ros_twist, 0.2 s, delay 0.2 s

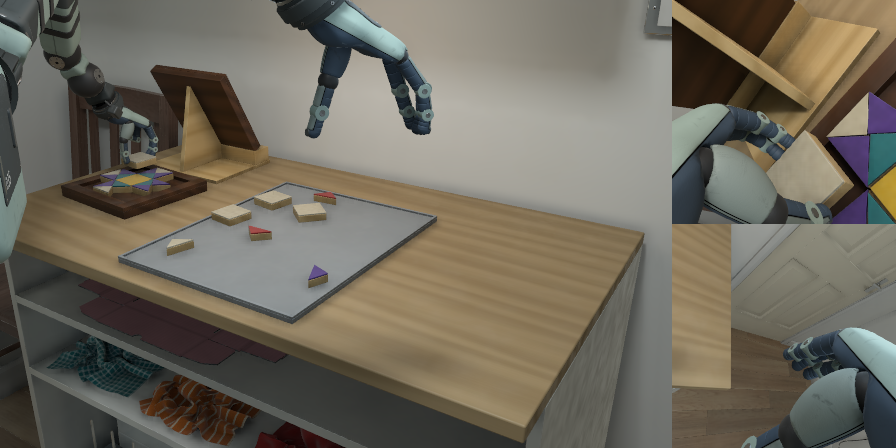R 480 -249 337, 0 0 -100, 100 0 0, 81, tips 13 -10 103, 18 89 104, 3 90 105, -11 90 102. L 282 665 60, 0 -1 -100, -82 -58 0, 50, tips 13 -7 105, 20 -69 105, 5 -69 105, -8 -36 48. Base. Camera 267 -853 499, 27 88 -38, 96 -29 0

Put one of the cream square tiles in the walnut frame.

right_twist: {linear: {x: 0.000, y: 0.000, z: 0.000}, angular: {x: 0.00, y: 0.00, z: 0.00}}
right_gripper: {position: 0.081}
right_thumb: {thumb_x: 0.000, thumb_y: 0.000, thumb_z: 0.000}
right_index: {index_x: 0.000, index_y: 0.000, index_z: 0.000}
right_middle: {middle_x: 0.000, middle_y: 0.000, middle_z: 0.000}
right_ring: {ring_x: 0.000, ring_y: 0.000, ring_z: 0.000}
left_twist: {linear: {x: 0.004, y: -0.007, z: 0.003}, angular: {x: 0.00, y: 0.00, z: 0.00}}
left_gripper: {position: 0.035}
left_thumb: {thumb_x: 0.000, thumb_y: 0.000, thumb_z: 0.000}
left_index: {index_x: 0.000, index_y: 0.000, index_z: 0.000}
left_middle: {middle_x: 0.000, middle_y: 0.000, middle_z: 0.000}
left_ring: {ring_x: 0.000, ring_y: 0.000, ring_z: 0.000}
cmd_vel: {linear: {x: 0.000, y: 0.000}, angular: {z: 0.00}}
